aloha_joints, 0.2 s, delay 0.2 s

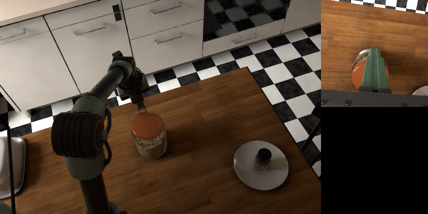R joints -22 11 114 41 156, 398 162 1108, 22 9 -97, 71 -70 9, 0. Camera -27 -192 1888, 46 31 -83, 45 -89 -8
[-0.386, 0.201, 1.982, 0.724, 2.721, 0.00]

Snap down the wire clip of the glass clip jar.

[-0.392, 0.154, 1.896, 0.858, 2.725, 0.00]
